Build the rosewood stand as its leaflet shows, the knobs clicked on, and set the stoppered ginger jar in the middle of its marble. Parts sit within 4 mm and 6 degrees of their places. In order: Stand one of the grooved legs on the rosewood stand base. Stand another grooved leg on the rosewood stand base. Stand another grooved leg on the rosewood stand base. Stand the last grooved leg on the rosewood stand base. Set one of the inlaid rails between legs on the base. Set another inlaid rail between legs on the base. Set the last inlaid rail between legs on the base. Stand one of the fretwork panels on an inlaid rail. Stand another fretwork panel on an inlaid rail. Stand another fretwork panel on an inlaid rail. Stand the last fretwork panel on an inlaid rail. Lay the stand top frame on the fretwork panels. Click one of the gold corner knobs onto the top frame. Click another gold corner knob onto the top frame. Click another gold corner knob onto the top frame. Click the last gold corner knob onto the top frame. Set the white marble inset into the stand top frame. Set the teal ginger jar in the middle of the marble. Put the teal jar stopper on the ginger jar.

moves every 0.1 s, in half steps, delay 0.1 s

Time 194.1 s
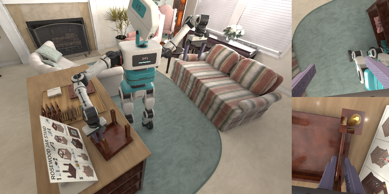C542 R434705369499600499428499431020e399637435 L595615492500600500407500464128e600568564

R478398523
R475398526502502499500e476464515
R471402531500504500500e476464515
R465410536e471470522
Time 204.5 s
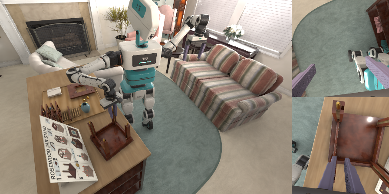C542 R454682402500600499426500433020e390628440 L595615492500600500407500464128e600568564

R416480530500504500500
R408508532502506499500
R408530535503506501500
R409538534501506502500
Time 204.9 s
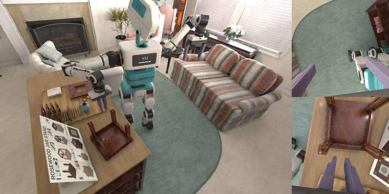C542 R439675407500600499424500435020e378626453 L595615492500600500407500464128e600568564

R408538532500506500500
R408538532500506500500
R408538535501506502500
R408538532501506502500
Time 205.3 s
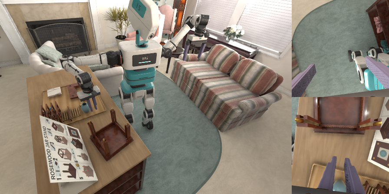C542 R418684414500600500421500439020e368623473 L595615492500600500407500464128e600568564

R408538532500506500500e484490578
R407536533500506500500
R407536533
R409538534501504502500
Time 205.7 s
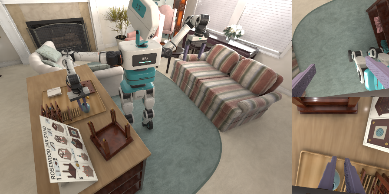C542 R398692422500600500418500442020e364620491 L595615492500600500407500464128e600568564

R409538534499506503500
R408538532498506501500
R408538532500506500500e501502538
R411538533501506502500
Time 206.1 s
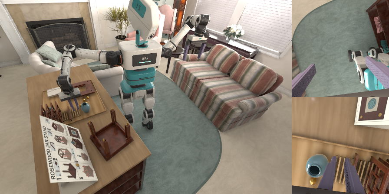C542 R375702430500600499416500446020e364617502 L595615492500600500407500464128e600568564

R418540529499506503500
R438546523
R460546514500502500500
R480528506
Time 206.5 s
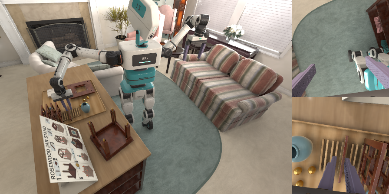C542 R357711436500600500414500449020e364618506 L595615492500600500407500464128e600567564

hold
hold
hold
R500518500
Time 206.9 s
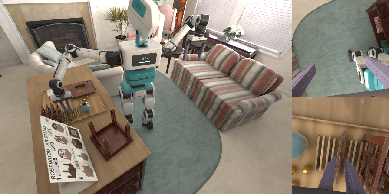C542 R355715437500600500414500450020e364619506 L595615492500600500407500464128e600567564

R500534500
R500538500501502502500
R500534500
R500520500
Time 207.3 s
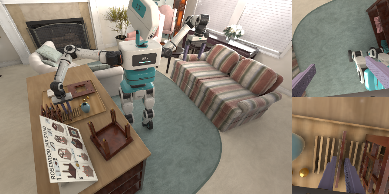C542 R355721437500600500413500450020e364619503 L595615492500600500407500464128e600567564

R500506500
hold
R500500500500500500480
hold
hold
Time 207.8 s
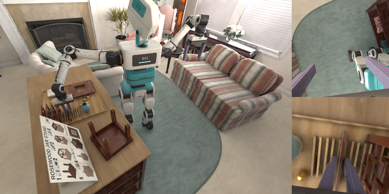C542 R355723437499600500413499450020e363620502 L595615492500600500407500464128e600567564

hold
hold
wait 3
R508466494500496500500
R522434486500490500500e501498520
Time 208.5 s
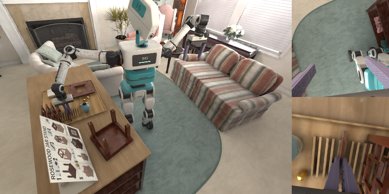C542 R355724437499600500413500450006e363620502 L595615492500600500407500464128e600567564

R543428475500480500500e501496511
R561436461500472500500e500498487
R573446453502466499500
R576450451502464499500
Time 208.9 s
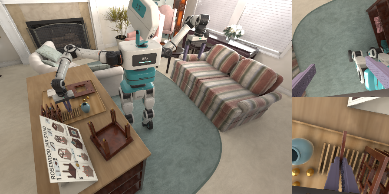C542 R361711432499600499419499441006e364619503 L595615492500600500407500464128e600568564

R577452453500464500500
R577452453499464498500
R576452451501464497500
R577452449500464500500
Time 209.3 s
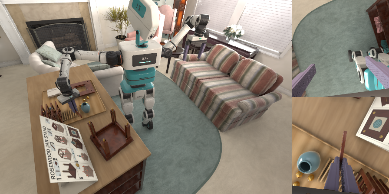C542 R380698421499600499441499419006e364620493 L595615492500600500407500464128e600568564

R576452451500464500500
R576450451500464500500
R576450451499464498500
R576452451500466500500
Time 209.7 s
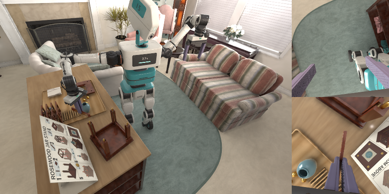C542 R398687410499600500466499406006e366623478 L595615492500600500407500464128e600568564

R576452451500466500500
R576452451500464500500
R576452451500464500500e546498420 Le501500502
R578454450500464500500
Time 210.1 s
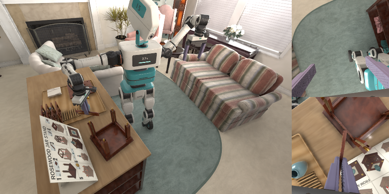C542 R415676399500600500493500400006e374625460 L595615492500600500407500464128e600568564

R580460450499462498500
R583474448500462500500
R584486445498462501500
R587494446497460499500
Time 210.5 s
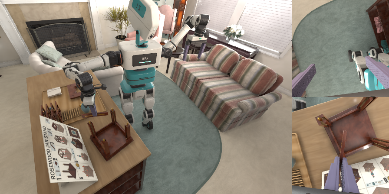C542 R433667388500600500522500402006e387624442 L595615492500600500407500464128e600568564

R587500446497458499500
R587502446498460501500
R582506446498462501500
R575512450497464499500
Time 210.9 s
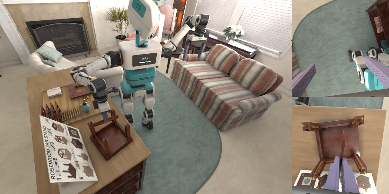C542 R452666376500600500551501414006e406623430 L595615492500600500407500464128e600568564

R557522462497472499500
R535528475497484499500
R515520490499492498500
R504506495
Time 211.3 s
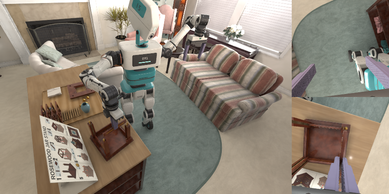C542 R465670368499600500568500426006e419623424 L595615492500600500407500464128e600568564

hold
hold
R498506501498502501500e496496500
R498514501
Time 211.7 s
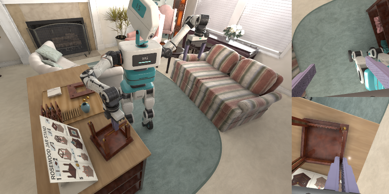C542 R466671367500600500569500428006e420623424 L595615492500600500407500464128e600568564

R498522501
R498530501
R500530500
R502524499
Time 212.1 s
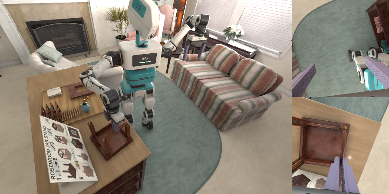C542 R465675367500600499569499427006e418625424 L595615492500600500407500464128e600568564

R500522500
R500526500
R499542498
R497560499
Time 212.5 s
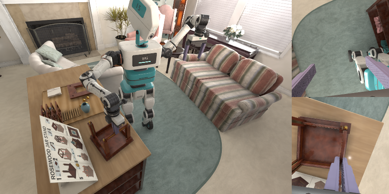C542 R466682367500600499569499427006e418628425 L595615492500600500407500464128e600568564

R500574500
R500582500
R500584500e501528502
R500580500
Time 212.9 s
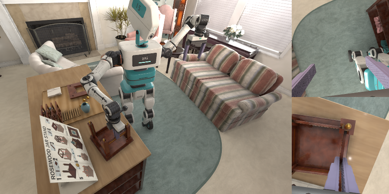C542 R465698367500600499569500427006e417635425 L595615492500600500407500464128e600568564

R500570500
R500556500
R500538500
R500524500500500500514
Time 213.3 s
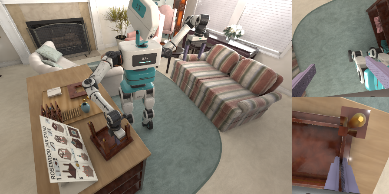C542 R465713367500600499569500427006e418640426 L595615492500600500407500464128e600568564

R500512500
hold
hold
hold
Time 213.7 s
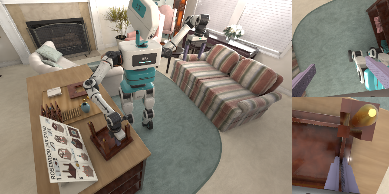C542 R465716367500600499569500427006e419642426 L595615492500600500407500464128e600568564

hold
hold
hold
R496460502
R490422503500504500500
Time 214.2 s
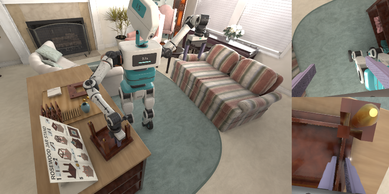C542 R465716368500600499569500427020e419642426 L595615492500600500407500464128e600568564

R473406509500510500500
R453410518500516500500
R440414520500522500500e447460516
R433418523503524501500
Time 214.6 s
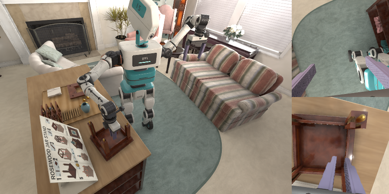C542 R459698369500600498563499423020e411635428 L595615492500600500407500464128e600568564

R431418524503524501500
R430420525502524499500
R427422524502526499500
R423430526502528499500
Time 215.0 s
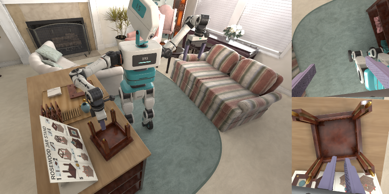C542 R442678375500600499546499411020e399628433 L595615492500600500407500464128e600568564

R415452531501532502500
R403474535501534502500
R397492536502536499500
R397500536502536499500
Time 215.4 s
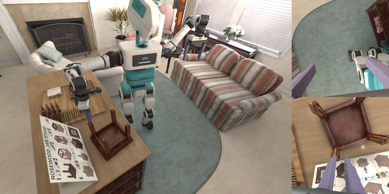C542 R422668382500600499522499402020e387625442 L595615492500600500407500464128e600568564

R399508535501536502500
R399512535501536502500
R397516536500536500500
R397518536500536500500
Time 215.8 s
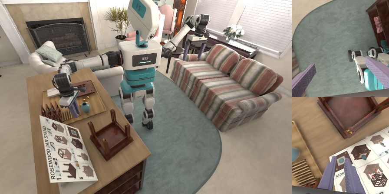C542 R399670390500600499494499400020e376625456 L595615492500600500407500464128e600568564

R399518535500536500500
R399518535500538500500
R399520535500536500500
R399520535501536502500
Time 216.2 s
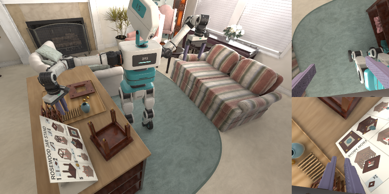C542 R379674396500600499469499405020e369624470 L595615492500600500407500464128e600568564

R399522535501536502500
R400524534500536500500
R401528536500536500500e491502525
R401532536501534502500
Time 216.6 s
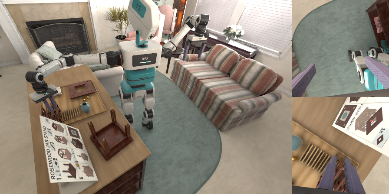C542 R354680405500600500441500419020e366622478 L595615492500600500407500464128e600568564

R402532533499534503500
R402532533501536502500
R404536532500534500500
R414542529498530501500
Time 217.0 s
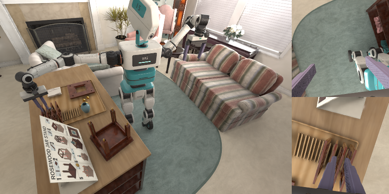C542 R334686412500600500423500436020e366623480 L595615492500600500407500464128e600568564

R439552521499522503500
R467554510499512503500
R488536502
hold
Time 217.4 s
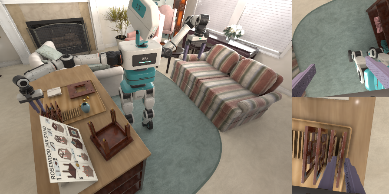C542 R320698417500600500413500450020e367624476 L595615492500600500407500464128e600568564

hold
hold
R500516500
R499534498
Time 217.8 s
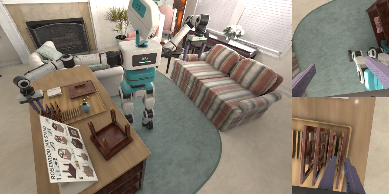C542 R320699416500600499413499450020e367624476 L595615492500600500407500464128e600568564

R499540498502500499500
R500534500
R498520501501500502500
hold
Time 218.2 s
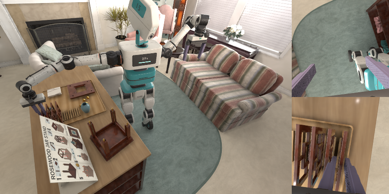C542 R320706416500600500413500450020e368625473 L595615492500600500407500464128e600568564

hold
R502500499500500500480
hold
hold
hold
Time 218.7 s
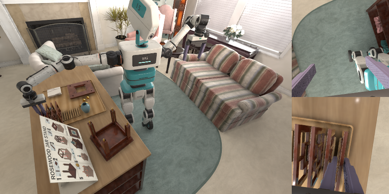C542 R320707416499600500414500450007e368625473 L595615492500600500407500464128e600568564

hold
hold
R500468500
R500434500
R500416500
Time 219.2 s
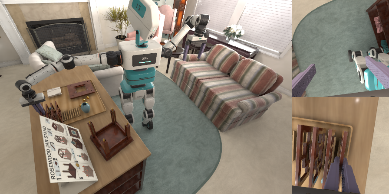C542 R320702416499600500414499450007e367625474 L595615492500600500407500464128e600568564

R500410500
R500408500
R500406500
R500406500
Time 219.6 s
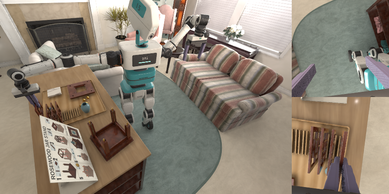C542 R320682416499600500413499450007e367623475 L595615492500600500407500464128e600568564

R500412500
R502438499
R503464501
R500474500
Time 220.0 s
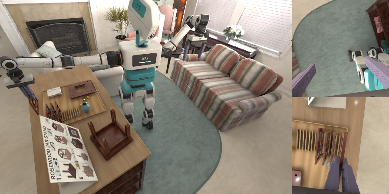C542 R320666416499600500413499450007e370622468 L595615492500600500407500464128e600568564

R500474500
R502474499
R502476499
R502474499e511478483
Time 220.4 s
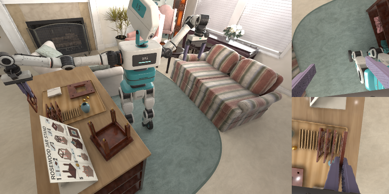C542 R320660416499600500413499450007e372621463 L595615492500600500407500464128e600568564

R499466498e513464486
R500456500500500500500e516448483
R498454501
R500470500
